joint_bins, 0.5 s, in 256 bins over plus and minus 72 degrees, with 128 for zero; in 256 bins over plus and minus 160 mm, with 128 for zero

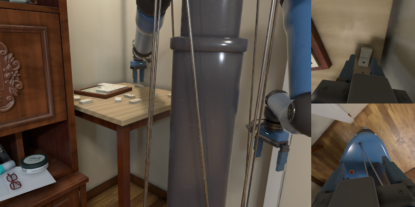R joints -4 -47 135 0 -88 54, 154 -210 664, 0 0 -100, -76 -65 0, 94. L joints 28 56 42 0 -98 35, 649 512 824, 0 0 -100, 89 -46 0, 41. Torso joints 544. Base. Camera -712 -74 1078, 91 31 -26, 33 -94 2

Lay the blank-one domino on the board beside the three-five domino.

128 128 128 128 128 128 255 127 129 122 128 133 128 112 128 128 128 128
